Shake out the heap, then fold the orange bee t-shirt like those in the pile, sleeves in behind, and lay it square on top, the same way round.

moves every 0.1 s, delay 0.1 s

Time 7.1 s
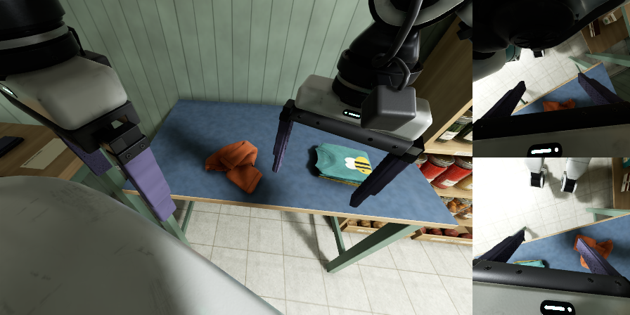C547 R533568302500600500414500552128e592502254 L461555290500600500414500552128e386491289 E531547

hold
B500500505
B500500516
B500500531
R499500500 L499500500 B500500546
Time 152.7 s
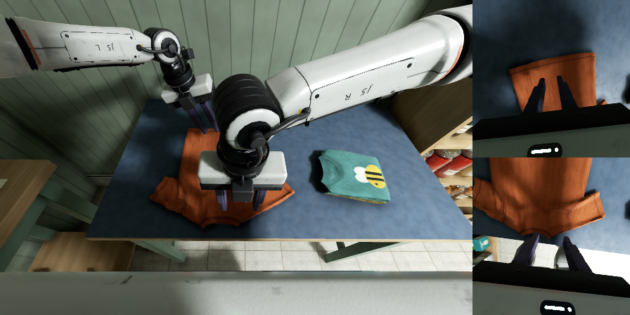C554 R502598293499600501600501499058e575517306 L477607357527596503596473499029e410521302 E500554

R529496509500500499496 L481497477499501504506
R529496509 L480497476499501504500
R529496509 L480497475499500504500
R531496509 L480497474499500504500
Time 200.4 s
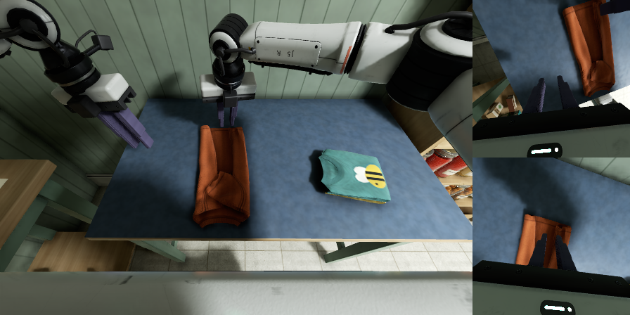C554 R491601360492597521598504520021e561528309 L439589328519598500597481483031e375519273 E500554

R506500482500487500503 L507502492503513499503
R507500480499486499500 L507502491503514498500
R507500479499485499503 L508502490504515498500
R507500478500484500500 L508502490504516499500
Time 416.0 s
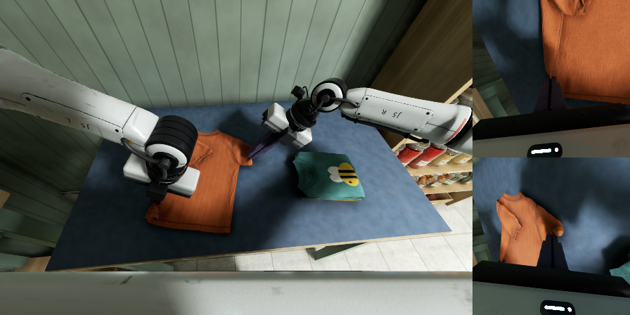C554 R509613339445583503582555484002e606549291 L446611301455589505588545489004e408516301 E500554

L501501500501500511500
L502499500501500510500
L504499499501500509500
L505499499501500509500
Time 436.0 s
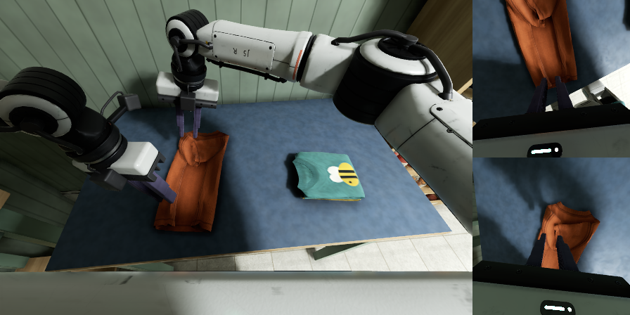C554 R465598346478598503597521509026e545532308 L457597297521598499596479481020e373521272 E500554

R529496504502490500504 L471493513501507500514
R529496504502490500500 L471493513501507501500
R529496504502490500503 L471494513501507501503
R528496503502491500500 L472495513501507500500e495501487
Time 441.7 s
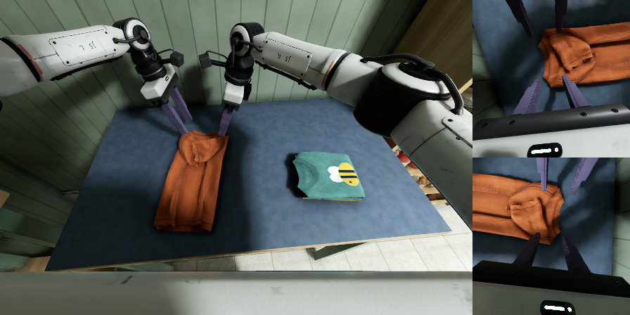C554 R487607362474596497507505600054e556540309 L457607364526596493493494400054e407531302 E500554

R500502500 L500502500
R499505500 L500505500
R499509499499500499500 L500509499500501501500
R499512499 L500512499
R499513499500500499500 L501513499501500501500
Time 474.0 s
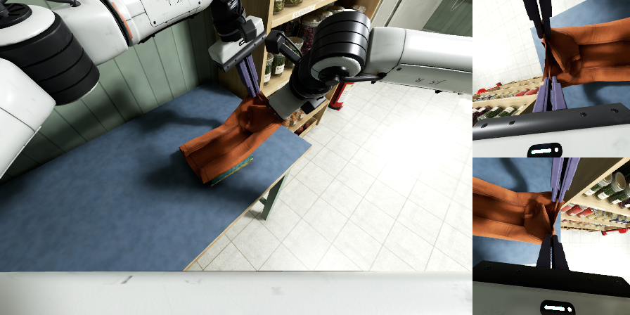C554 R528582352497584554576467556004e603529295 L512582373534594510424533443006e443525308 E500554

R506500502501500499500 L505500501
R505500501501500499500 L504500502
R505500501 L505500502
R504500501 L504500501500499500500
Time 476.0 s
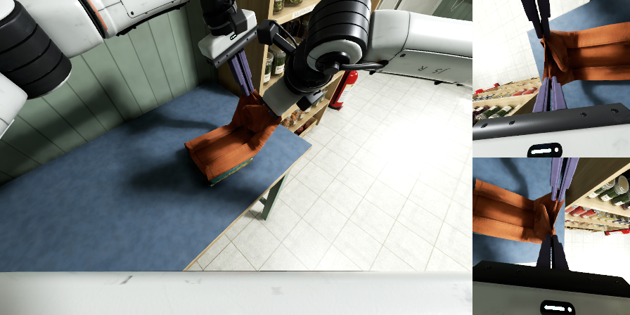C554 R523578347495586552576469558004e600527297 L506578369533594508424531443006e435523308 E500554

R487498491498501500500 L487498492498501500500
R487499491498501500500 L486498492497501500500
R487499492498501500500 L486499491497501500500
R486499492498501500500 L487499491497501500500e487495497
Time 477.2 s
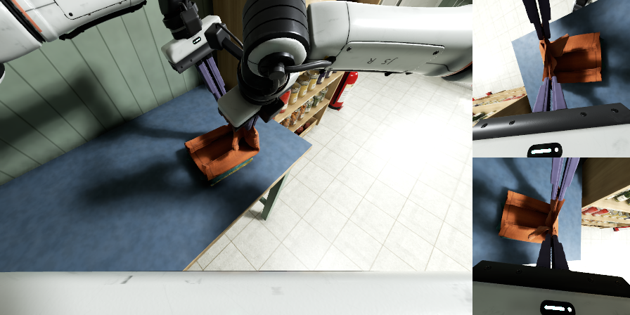C554 R505578335497589546577473558004e583523305 L489578357534594497422527443006e416522304 E500554

R487506492499500499500 L488506492498500499500
R488506491499500499500 L488506492498500499500
R489506492 L489506492
R489507492499501500500 L489507492499501500500
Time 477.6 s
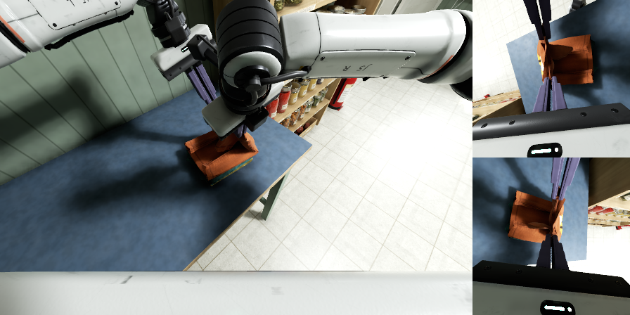C554 R500581332498590544577473558004e577524307 L484581353536593494423526442006e410524302 E500554

R489508492498501499500 L489508493499501500500
R490509493 L489509493498501499500
R490509493 L490509493
R490509493499501500500 L491509493
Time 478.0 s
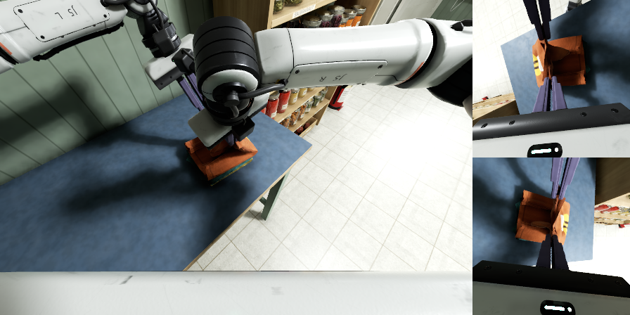C554 R495584328500591542577474558004e571525308 L479585350537593492422526443006e404527300 E500554

R491509493 L491509494499500500500
R492510494499500499500 L491510494
R492511494 L491511494
R492511494 L491511495499501499500
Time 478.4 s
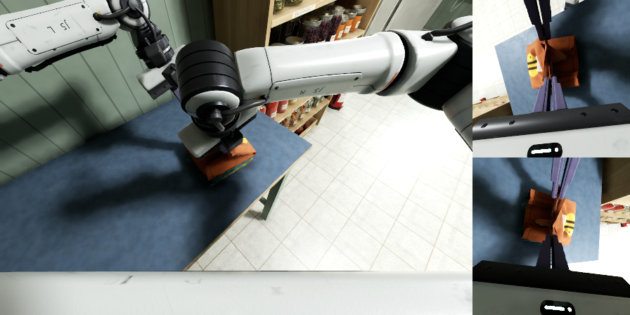C554 R491589325501591541577474558004e566527309 L475589347537592491422526443006e400529298 E500554

R492511495499501500500 L492511495
R493511495 L493511495
R494511495 L493511496
R495510496 L494510497499500500500
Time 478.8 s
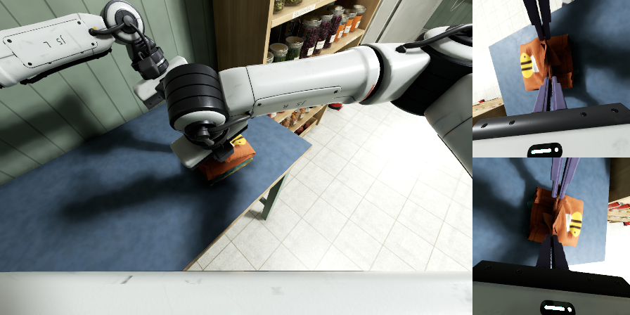C554 R488594323501592540578474557004e561530309 L472594345538592490422526443006e396532296 E500554

R496509497 L496509497
R496508497 L496509498
R497508497 L497508498
R497508498 L497507498
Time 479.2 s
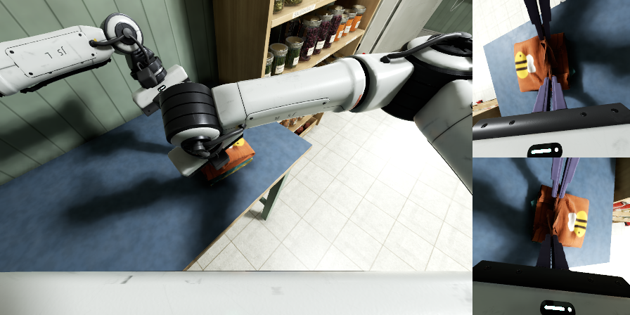C554 R486598322501592540578474557004e559532309 L470598344538592489422526443006e394534295 E500554

R498506499 L498506499
R499503499 L498504499
hold
hold
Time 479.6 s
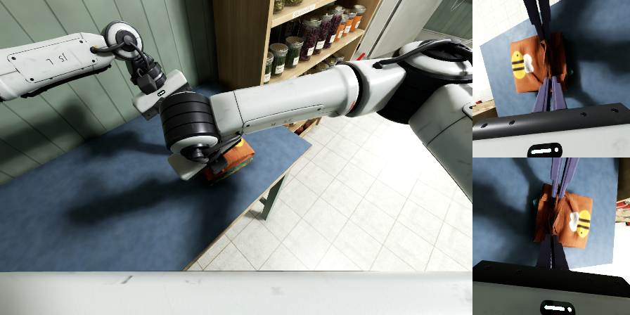C554 R485600321501592540578474557004e558534309 L469600343538592489422526443006e394535294 E500554

R500500500500500499500
hold
hold
R500501500499501501500 L500500501
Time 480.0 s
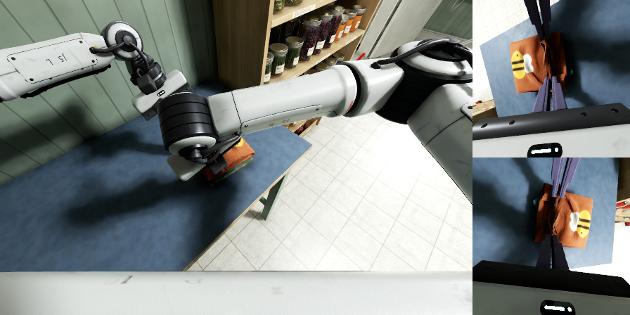C554 R485600321502592540577473557004e558533309 L469600343538592489422526443006e394535294 E500554

R500501499498501502500 L500501501500500501500
R499502499498501503500 L499501500499500502500
R499502498498500504500 L498501500498500503500
R499501498497500504500 L498501499497500504500
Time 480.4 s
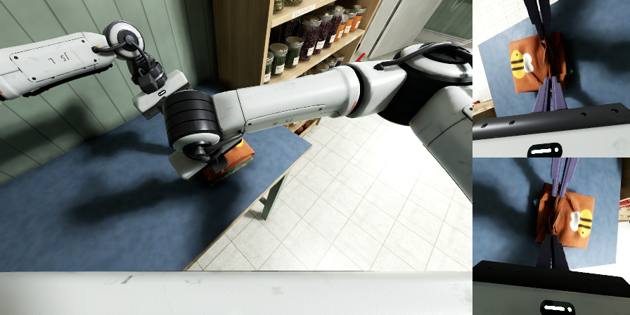C554 R485601321499593538579477557004e559534309 L469600343536592488422524443006e394535295 E500554

R499501498497500504500 L498502499497500504500
R499502498497500504500 L498502499497500504500
R498502498497500504500 L498502499497500504500
R499502499497500504500 L498502500497500505500
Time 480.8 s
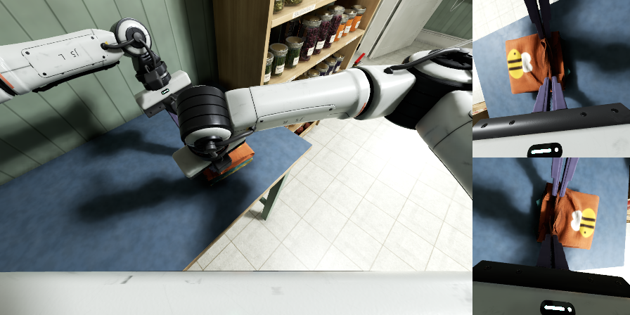C554 R484601320493594534580485558004e563536309 L468601343531594484420516442006e397534297 E500554

R499501499497500504510 L498501500497500504506
R499501498497500504504 L498501500498500504500
R498501498497500503514 L498501499498500503512
R498501498498501503500 L498500499498500503500
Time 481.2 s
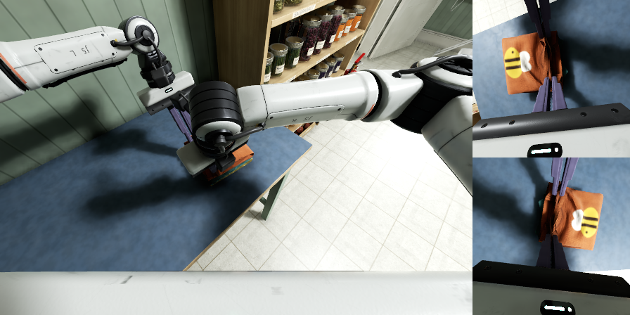C554 R484602319488595530580492559008e566538308 L467602343525595480420509441012e401533299 E500554

R498500499498501503512 L498500498498500503506
R498500499498500503500 L498500498498500503500
R498500499498500503500 L498501499498500503500
R498500499498500503500 L499501499498500503500
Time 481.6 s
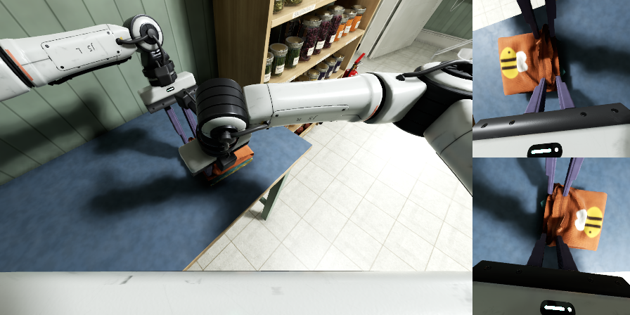C554 R483602319484595527581497559024e568539308 L466602342521595477419504441024e403533300 E500554

R499500499498500503500 L499500499498500503500
R499501499498500503500 L499500499498500503500
R499500499498500503500 L499500499498500503500
R498500499498500502500 L498501499498500502500
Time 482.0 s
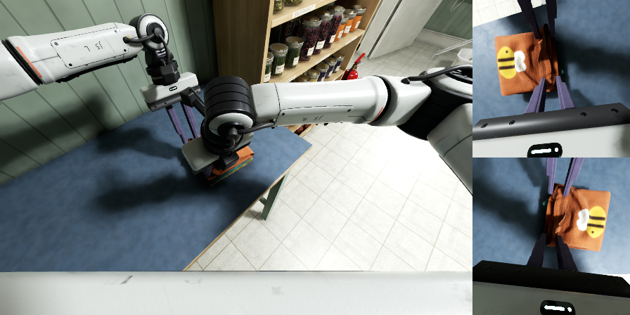C554 R482602318479595524581503559024e571541308 L466602342517595474419498441024e406532301 E500554

R498500499498500502500 L498501499499500502500
R496500498 L497501497499500502500
R496501497499500502500 L496500496499500502500
R495501496499500502500 L494500496498500502500
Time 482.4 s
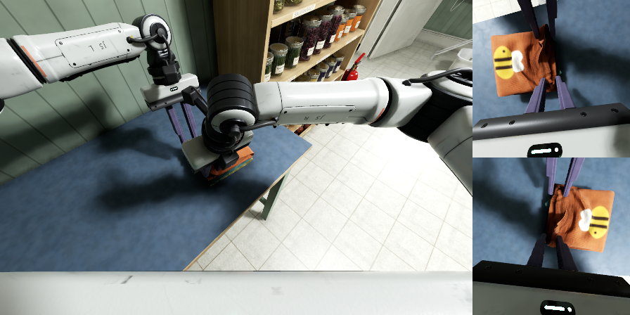C554 R481602318477595521581506559024e572542307 L464602341514595472420494441024e407532302 E500554

R494500495499500502500 L493500496
R493500495 L494500496499500501500
R493500495499500501500 L493500495499500502500
R493500495498500501500 L492500495499500502500
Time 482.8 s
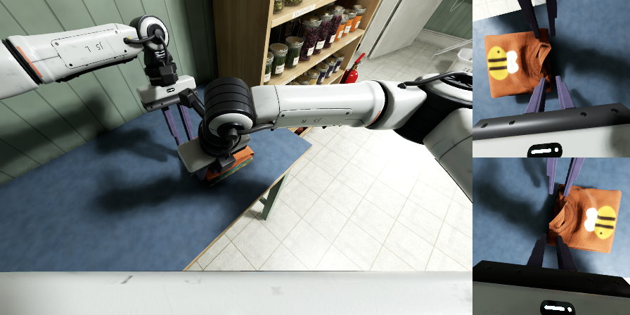C554 R478602315475595520581509558024e571543307 L462602339512595470420491441024e406532301 E500554

R493500494499500502500 L492500495499500501500
R493501494499500502500 L493500494499500501500
R493501494 L493500494499500502500e496497498
R493500495499500501500 L493500495e497496499
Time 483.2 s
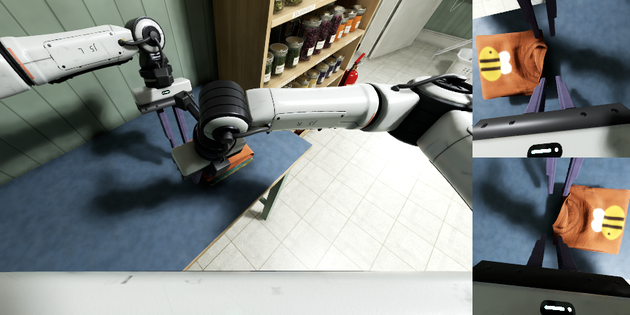C554 R475602313472594518580512558024e569544308 L458602336509595469420489441024e404532300 E500554

R493500495 L493501496499500501500e496498498
R494500496 L494501496e496500498
R495500497500500501500 L495500496
R496501497 L495500497
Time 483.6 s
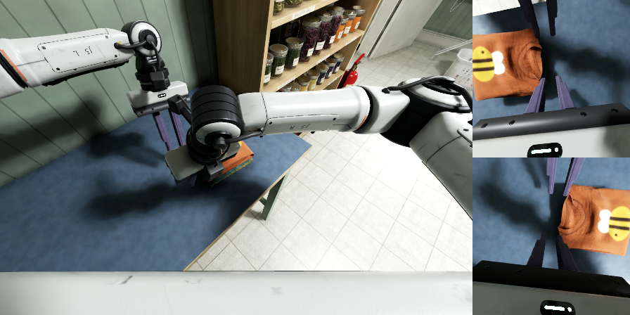C554 R473603311472594518580513558024e566545308 L456603334508594468420487441024e402531299 E500554

R497499497 L496499498
R498497497 L497497499
R498495497500500499500 L498495500500500499503
R499491497501500498500 L498491500501500498500
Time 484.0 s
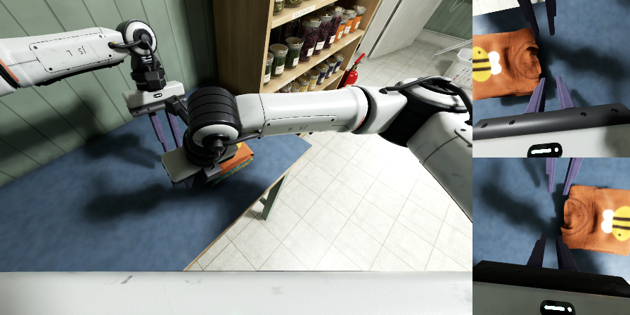C554 R471602310471594517580514558024e565545308 L454602334508594468420487441024e400531298 E500554

R500488497502500497504 L496488500502500498504
R500485497502500497500 L496486501502500497500
R500484497502500497505 L497485502502500497500
R500486497502500497500 L497485502502500497500
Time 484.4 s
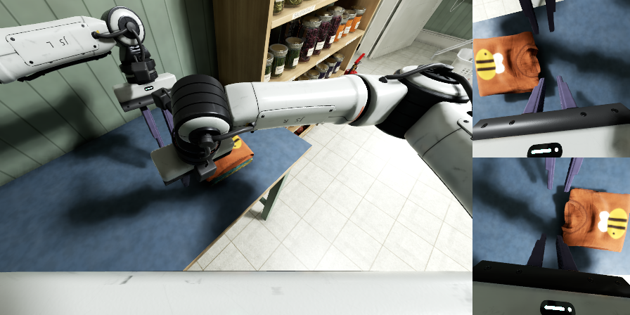C554 R471596308475595520581509558029e562541309 L452597334512595471420492441028e397529296 E500554

R500487497502500497500 L498486501502500497500
R501490498502500498500 L498490501
R501493499501500499500 L499493501501500499503
hold
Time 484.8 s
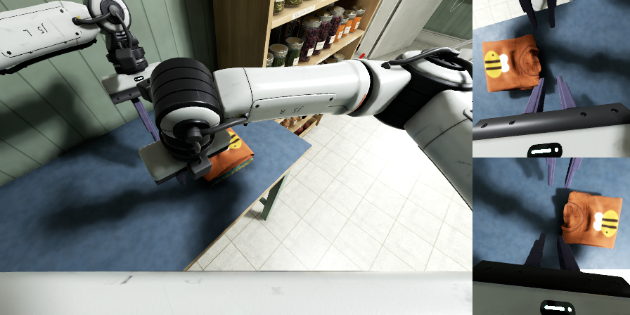C554 R471591307478595523581504559029e559536309 L451591335515595473419496441028e394527294 E500554

R499499500
hold
R500500500
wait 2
R501499499500500499503 L499500499
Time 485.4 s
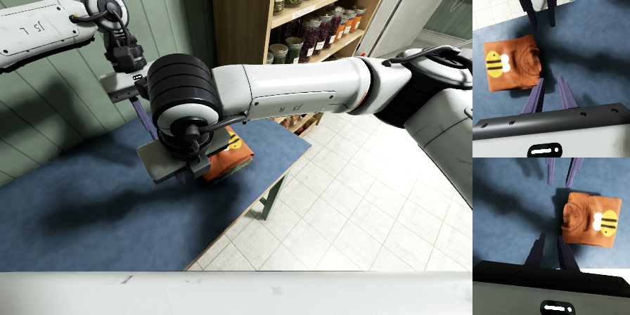C554 R471591307478595523581504559029e559536309 L451591335516595473419497441031e394527294 E500554

R503497499500500499507 L498499498
R505493498500500499500 L497498497501499500500
R508491497500500499513 L496498496501499500504
R509489496500501498500 L494498494501499501500
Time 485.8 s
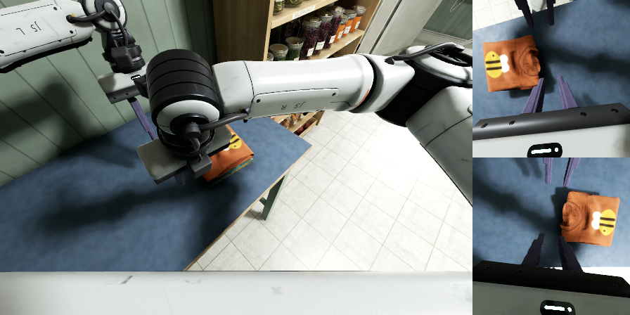C554 R473589307480595523581503559036e559535309 L451590334516595474420497440031e392527293 E500554

R511488495499501498507 L493497492501498501507
R512487495499500498500 L491496491502497501500
R513487495499501498506 L490495490502497501504
R514488495499501497500 L489495489502498502500
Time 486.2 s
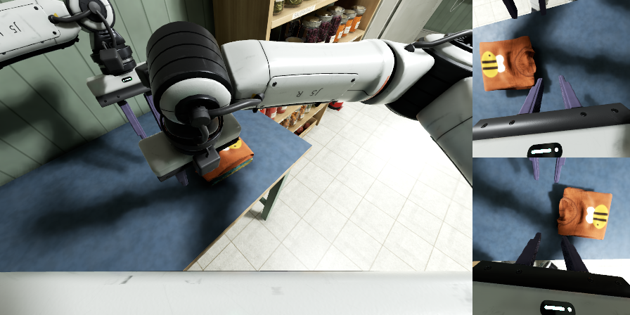C554 R477584305482596522581502558049e561531309 L447589330515596477422497438038e388526289 E500554

R514490495499501497505 L489495488502497502504
R514491496 L488495487502496501500
R514493496499501498503 L487494486502497501505
R516496497499501497500 L486494486502497502500
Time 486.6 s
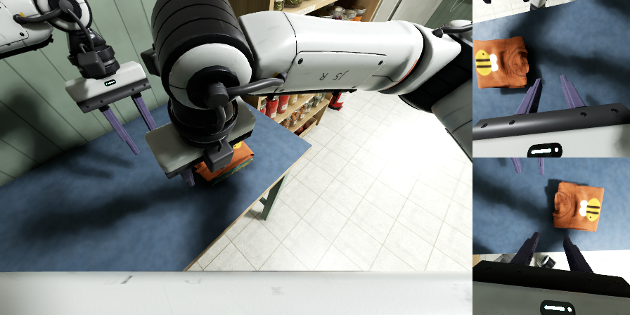C554 R483579303485597521582500557060e564528309 L443587325514597481425498434046e382525283 E500554

R517497499500501498504 L485494485502496502504
R520498501499501498500 L485494484502496502500e486495480
R523498502499502498503 L485493484502496501505
R526498504499502498500e524492495 L485493484502496501500
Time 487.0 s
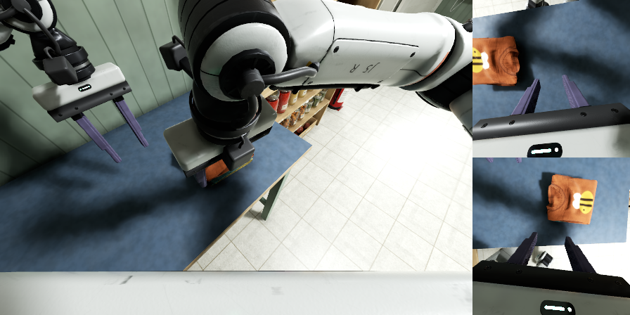C554 R491577302489597521583498556067e570527308 L436584318512598486429499430055e375523275 E500554

R528497505499502498504e528483492 L484493484503496502505
R531498506499503497500e529486491 L484493484503496502500
R532498507499503497503 L484493484502496502505
R533498508499503498500 L485493484502495501500
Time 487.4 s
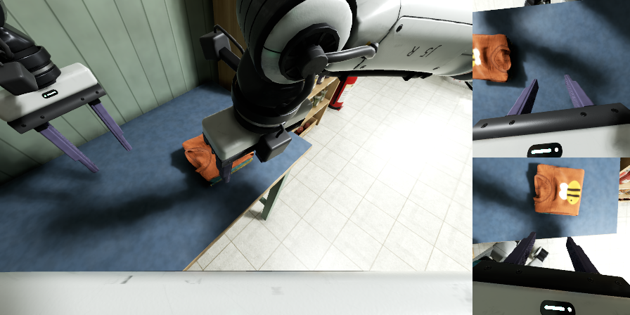C554 R504576304492598520585496552074e582523305 L429581311511599491433501425065e369523265 E500554

R534499508499502498503 L485493484503495501505
R535499509499502498500 L485493484503496502500
R535498510499503497500 L485494485502496502504
R534499510499503497500 L486494486502496501500
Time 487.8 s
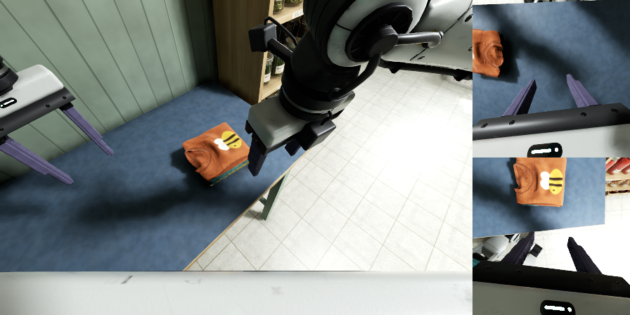C554 R519576308496598519587495549080e595524300 L422578304509600497439503421075e365525254 E500554

R533499510499503498505 L486494486502497501504
R533499510499503498500 L487494486502497501500
R532499510500503498500 L488495488502497501503
R529499509500503498500 L489496489502497501500
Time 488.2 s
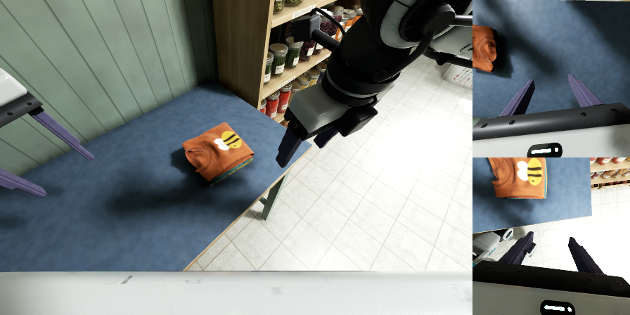C554 R534575312499599517589493546085e607525292 L416575298508600501443505418083e362527244 E500554

R527499508500502498503 L490495490502497501500
R524499508500502498500 L491495491501497500500
R522499508 L492497492501498500504
R518499506499501499500 L494498493
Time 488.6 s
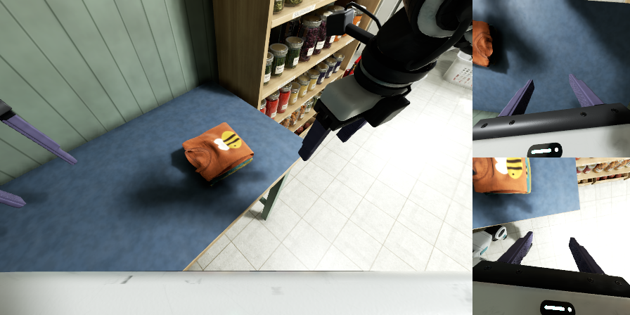C554 R546575316502599517590491542088e614526286 L412573293507600504447507416086e361530236 E500554

R514499505499502499500 L495498494501499501500
R510500504 L496498497
R506500502 L498499498500499500500
R503500501
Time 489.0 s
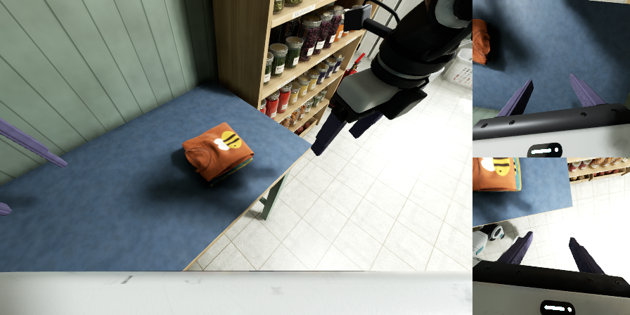C554 R552574319504599516591490541088e618527282 L410572291506600506448509415090e361531232 E500554

hold
hold
hold
hold
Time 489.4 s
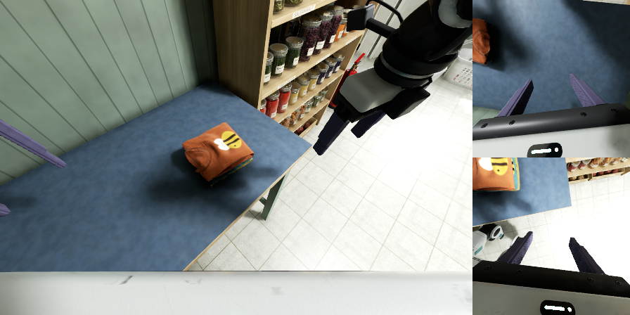C554 R553574319504599516591490540088e618527282 L409572291507600506449509415090e361531232 E500554

hold
hold
hold
hold
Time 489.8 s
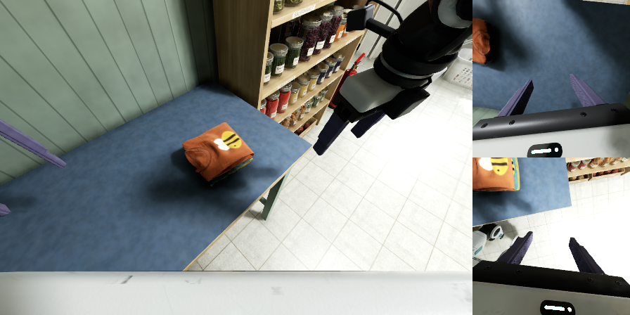C554 R553574319504599516591490541088e618527282 L409572291507600506449508415090e361531232 E500554

hold
hold
hold
hold
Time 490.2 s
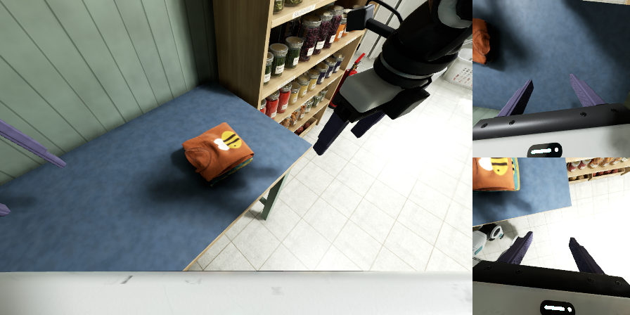C554 R553574319504599516591490541088e618527282 L409572291507600506449508415090e361531232 E500554

done
